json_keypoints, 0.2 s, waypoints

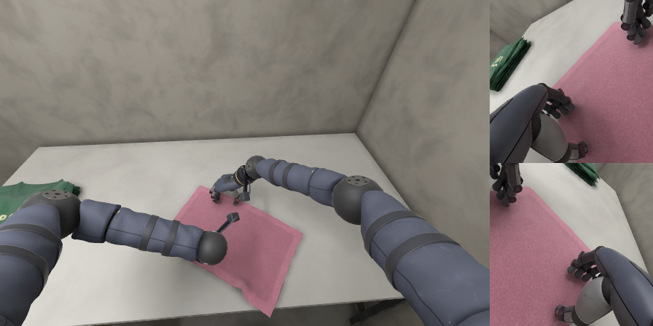R 594 71 828, 0 2 -100, 19 98 2, 54, tips 15 12 124, 21 81 125, 4 81 125, -12 81 122, -27 84 109. L 412 153 828, 2 2 -100, -60 -80 -2, 54, tips 15 -12 124, 21 -81 125, 4 -81 125, -13 -82 121, -28 -84 110. Base. Head 0 45. Camera 131 0 1495, 71 0 -71, 0 -100 0
{"right": {"points": [593.9, 68.4, 948.1, 587.3, 35.0, 827.3, 601.4, 107.6, 829.1], "thumb": [14.9, 12.2, 124.4], "index": [21.3, 81.5, 125.5], "middle": [4.0, 81.0, 125.3], "ring": [-12.4, 81.5, 121.6], "little": [-27.2, 83.9, 109.4]}, "left": {"points": [410.4, 150.6, 948.4, 390.2, 123.3, 827.6, 434.5, 182.3, 829.3], "thumb": [15.3, -12.3, 124.2], "index": [20.7, -81.1, 125.3], "middle": [4.3, -81.2, 124.9], "ring": [-12.5, -81.6, 121.3], "little": [-27.9, -83.6, 109.6]}, "base": [0.0, 0.0, 0.000], "head": [-0.001, 0.785]}

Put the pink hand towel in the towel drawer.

{"right": {"points": [594.0, 69.0, 945.5, 587.4, 35.4, 824.7, 601.6, 108.4, 826.5], "thumb": [14.9, 12.0, 124.4], "index": [21.2, 81.7, 125.5], "middle": [4.0, 81.2, 125.3], "ring": [-12.4, 81.7, 121.6], "little": [-27.1, 83.8, 109.4]}, "left": {"points": [410.5, 150.8, 947.0, 390.2, 123.4, 826.2, 434.6, 182.4, 827.9], "thumb": [15.4, -12.4, 124.2], "middle": [4.2, -81.8, 125.7], "little": [-27.8, -83.8, 109.5]}, "base": [-0.2, 0.0, 0.000], "head": [-0.005, 0.787]}
